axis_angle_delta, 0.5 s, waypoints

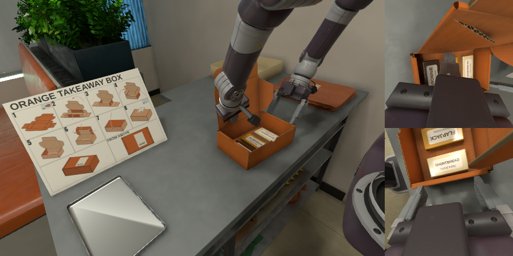R 478 -207 79, 0 50 -87, 100 -4 -2, 94. L 541 -15 115, 39 -45 -80, -23 -89 39, 0. Base. Camera 90 428 498, 71 -43 -56, -55 -83 -7

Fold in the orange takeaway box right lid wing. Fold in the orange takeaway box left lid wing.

right position: -0.1 0.1 -0.6; rotation: -0.34 -0.90 0.26 1.3; gripper: 9.4
left position: -6.2 2.3 6.8; rotation: 0.84 0.02 -0.54 3.9
base: 0.0 0.0 0.0
